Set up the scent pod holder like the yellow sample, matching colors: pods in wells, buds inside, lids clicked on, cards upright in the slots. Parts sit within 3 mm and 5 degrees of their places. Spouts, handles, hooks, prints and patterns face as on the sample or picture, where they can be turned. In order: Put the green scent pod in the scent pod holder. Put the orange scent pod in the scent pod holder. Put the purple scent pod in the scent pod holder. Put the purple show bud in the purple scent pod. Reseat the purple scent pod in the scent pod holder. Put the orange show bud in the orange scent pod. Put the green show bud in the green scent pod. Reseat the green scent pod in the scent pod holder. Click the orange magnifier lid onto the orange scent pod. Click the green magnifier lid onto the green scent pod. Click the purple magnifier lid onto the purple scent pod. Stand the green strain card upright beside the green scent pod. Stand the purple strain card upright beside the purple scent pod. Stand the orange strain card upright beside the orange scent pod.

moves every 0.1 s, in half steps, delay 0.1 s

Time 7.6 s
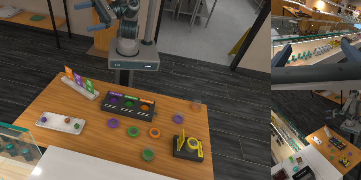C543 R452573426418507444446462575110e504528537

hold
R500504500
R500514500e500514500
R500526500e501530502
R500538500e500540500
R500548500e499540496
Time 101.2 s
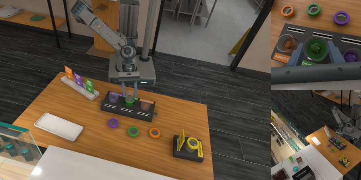C543 R510667415513572432401506488051e434594503

hold
R500500500505500505500
R500500500512500507500
R502502499517500508500
R502506499517500508500
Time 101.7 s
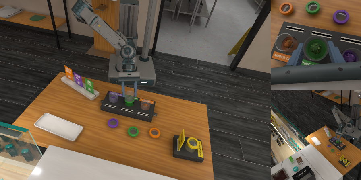C543 R509667415511575435401504488051e436592502

R501510498512500507500
R501512498510500506500
R500512500507500504500
R500512500505500503500
hold
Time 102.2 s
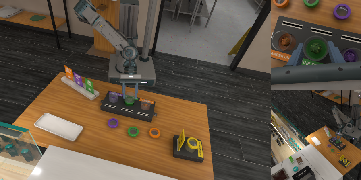C543 R510670414506583444401500488051e440590497

hold
hold
R500500500
R501504498
R503508497
R501510498
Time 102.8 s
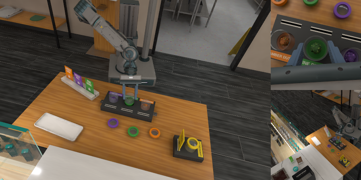C543 R510671414506583445401499488051e441590496

R500512500
R500512500
R500510500
R500510500
R500512500
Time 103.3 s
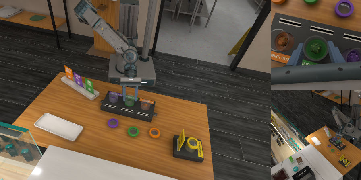C543 R510674414506583445401499488051e441591495

R500512500
R500510500
R500510500
R500510500
R500500500
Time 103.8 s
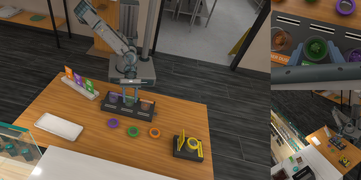C543 R510677414506583444401499488051e441591493

hold
hold
hold
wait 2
R498500501
R497498503
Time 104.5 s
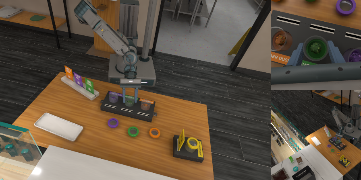C543 R510677414506583445401499488051e441591493

hold
hold
hold
R500500500500500500517
hold
hold
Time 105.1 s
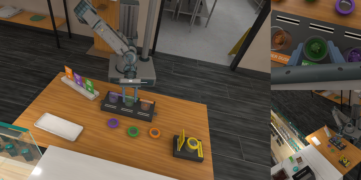C543 R509676414506583445401499488056e441591494

hold
hold
R500492500
R502480499
R505464497
R510450489
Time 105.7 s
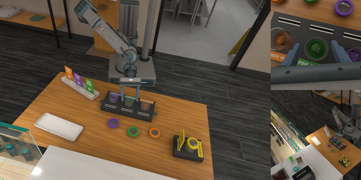C543 R510673414506583445401499488068e441590495

R525444469500496500500
R540446450500494500508
R553464434500492500500
R559482428500492500500e538510424
R561500426500492500500e539518415
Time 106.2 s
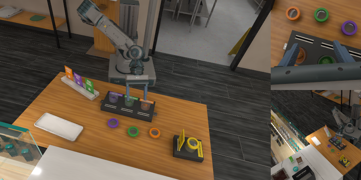C543 R519661402508583445401499484076e447589489

R561512426500492500500e542524416
R558520429500492500500e542530418
R556528429498492501500e541536423
R553538434498494499500e539540428
R549544441499494498500e536540434
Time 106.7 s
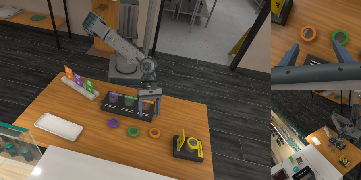C543 R535666383512583446403499477076e458596467

R532540458e526532452
R519534476498498501500e515524469
R508524490e506516484
R503516495e502508493
hold
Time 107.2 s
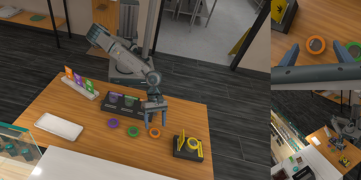C543 R542676375513583446403499474076e464604455

hold
R500500500
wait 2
R501508496
R504516491
R505528488
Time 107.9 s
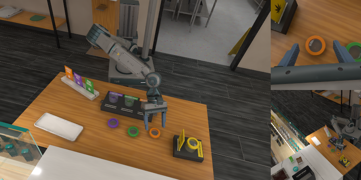C543 R542677374513583446403499474076e464604454

R506536490
R504532493
R501520496
R500510500
hold
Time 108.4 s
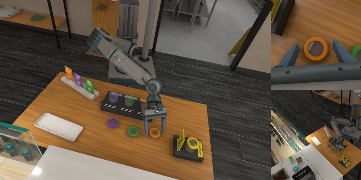C543 R543684372513583446403499474076e466608451

hold
hold
R500500500500500500460
R500500500500500500460
R500500500500500500460
R500500500500500500490
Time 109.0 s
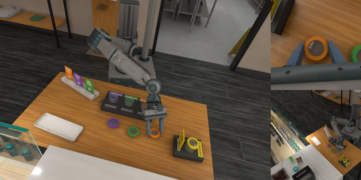C543 R543685372514583446403499474052e466608451

R500500500500500500490
R500500500500500500490
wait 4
R500490500
R501480502
R497466511e491488513
R492456525
R485452545502500499500
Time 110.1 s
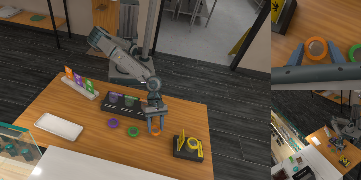C543 R542679374514583446403499474052e465606452

R482450563502500501500
R479454576e473454561
R476462581502500501500e470460564
R475470583e470462566
R477476583502500501500e472466565
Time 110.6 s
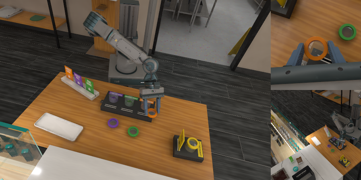C543 R537667392513584447403499474052e459595467

R476486581502500501500
R478496572
R486508549
R494518524
R500518506
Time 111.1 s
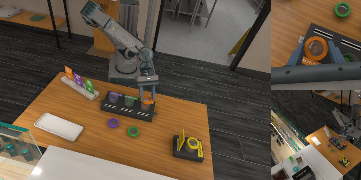C543 R532666410512584448403498474052e453588482

R498510501
hold
R500500500
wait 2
R501502498
R501506498
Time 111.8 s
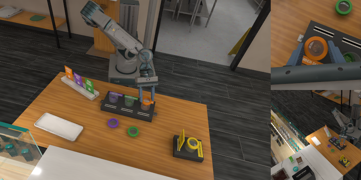C543 R532668410512585448403498474052e453588482

R500508500
R500508500
R500508500
R500510500
R498510501
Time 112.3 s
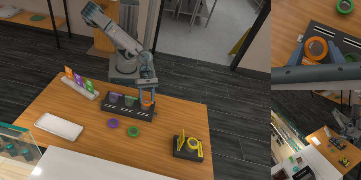C543 R532670410512584448403498474052e453588481

R500508500
R500512500502500501500
R500514500
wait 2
R498516501
R498518501
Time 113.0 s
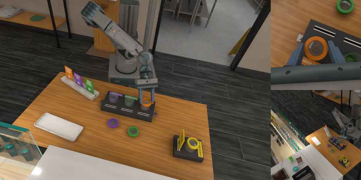C543 R532671410513584447403498474052e454588480

R498520501
R500522500
hold
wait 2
R500510500
R500502500504500501516
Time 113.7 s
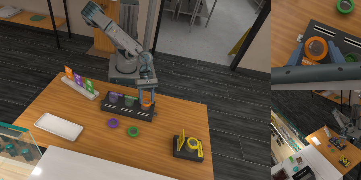C543 R532671410513584447403498474052e454588480

R500500500
hold
hold
R498498501
R498490501
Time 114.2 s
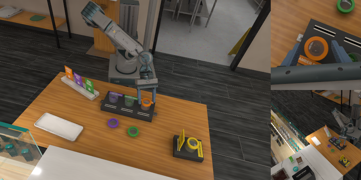C543 R532671410512585449403498474068e454588480

R499482496
R491472484500502500500e492504502
R483468467500506500500e491508498
R472480441498508501500
R464498421498510499500
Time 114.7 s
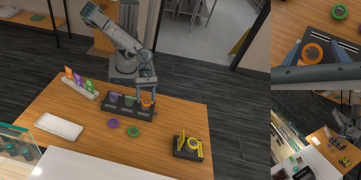C543 R528665403511585448403498478068e452589480

R458512412498512499500
R456522414498512499500e497532457
R460530420498512501500e496536455
R464536427500510500508
R473532445498508499500
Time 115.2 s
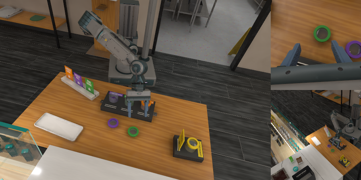C543 R518670382506584446401499487069e452596471

R482526465498506499500
R491518482
R498514492
R499508498
hold
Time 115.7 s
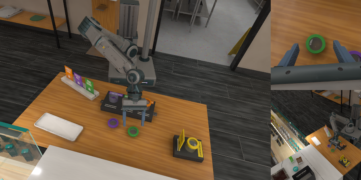C543 R515676375505584446400499490076e452601466

hold
hold
R500506494
R503516487
R504528484
R505534486
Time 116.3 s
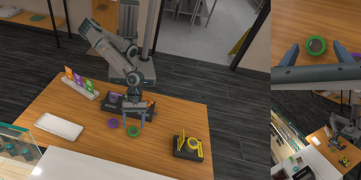C543 R516678374505584446400499491076e452602464

R502530491e499520482
R501522496
R500512500
hold
hold
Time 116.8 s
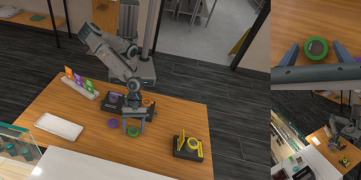C543 R516684372505584445400499490076e453606461

R500500500500500500460
R500500500500500500460
R500500500500500500460
R500500500500500500490
R500500500500500500490
R500500500500500500490
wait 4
R500490500
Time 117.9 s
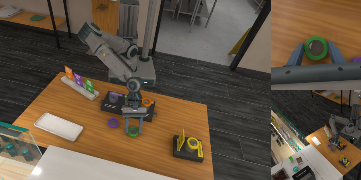C543 R516684372505584445400499490052e453606461

R499478502
R497464513
R496452530
R494444553e487462551
R489442573502500501500e481458567
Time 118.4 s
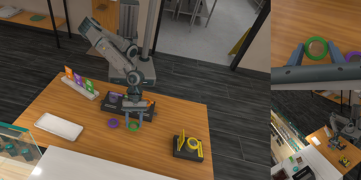C543 R515676376505584445400499491052e452601465

R486450587e481454576
R487456592502498501500e480456582
R486464595e479464584
R485474597504498499500
R486490593
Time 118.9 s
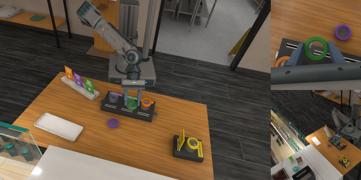C543 R512664400505584446401499490052e447590486

R488506580504500501500
R493520552502500501500
R496526524
R497522505
R500512500
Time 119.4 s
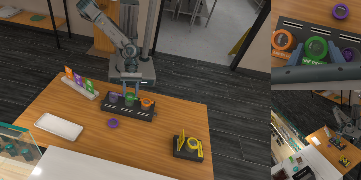C543 R509667415504585448401499489052e443587499

hold
hold
R500500500
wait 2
R500502500
R499506498
R499510498
R500510500
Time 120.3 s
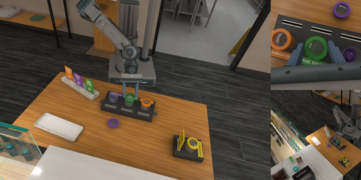C543 R510668415505585448401499489052e444587498

R501510502
R500510500
R500510500
R500512500
R500516500
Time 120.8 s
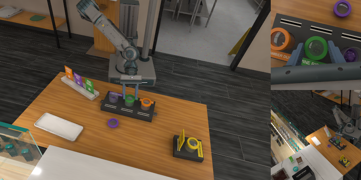C543 R509670415505585447401499489052e444587497

R500518500
R500520500
hold
hold
R500510500
R500502500504500501516
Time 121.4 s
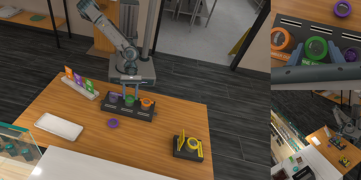C543 R510671415505584446401499489052e444587497

R500500500
hold
hold
hold
R500492500
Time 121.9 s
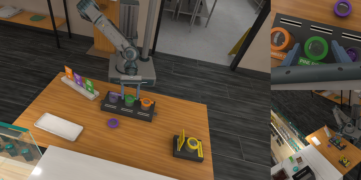C543 R510671415505585448401499489068e444587497

R498482499
R491472488500504500500
R481468474500508500500
R466480451500514500500
R455496433498520499500e505508472
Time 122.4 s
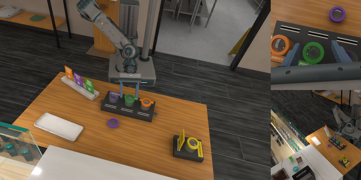C543 R507665411503585448400499493068e444587498

R451512426498522499500e506512461
R450524429498522501500e507514455
R453530432498520501500e506518453
R459534439498518501508e505520455
R470532456498514501500e503518464
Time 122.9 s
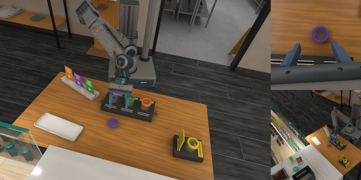C543 R493671390492585447401499514068e445591486

R480528472498510501500e501514473
R490520486
R497514495
hold
R498502501
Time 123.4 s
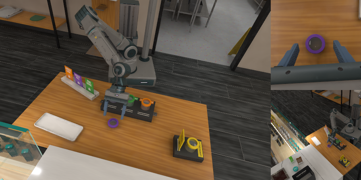C543 R490676386490584447402499518076e445594482

hold
R500500500
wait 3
R500506494
R501516487
R500528484
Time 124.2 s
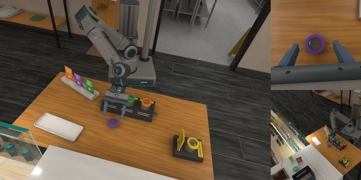C543 R490677385490584447402499518076e445595480

R500534485
R501530489500502500500
R501522496
R500510500
hold
